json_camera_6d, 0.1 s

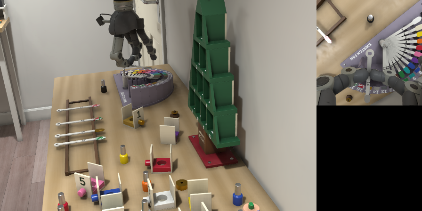R -95 -131 1282, 6 92 40, 50 -37 78, 1, tips 0 -14 158, 30 106 170, 0 10 160, -30 106 170. Camera 513, -6 -91 -41
{"arm": {"position": [-0.095, -0.131, 1.282], "rotation": [-0.867, -0.155, 0.475, 0.496, -0.373, 0.784], "gripper": 0.001, "thumb": [0.000, -0.014, 0.158], "index": [0.030, 0.106, 0.170], "middle": [0.000, 0.010, 0.160], "ring": [-0.030, 0.106, 0.170]}}

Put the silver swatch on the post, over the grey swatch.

{"arm": {"position": [-0.086, -0.133, 1.311], "rotation": [-0.840, -0.177, 0.514, 0.540, -0.376, 0.753], "gripper": 0.000, "thumb": [0.000, -0.011, 0.156], "index": [0.030, 0.107, 0.170], "middle": [0.000, 0.006, 0.158], "ring": [-0.030, 0.106, 0.170]}}
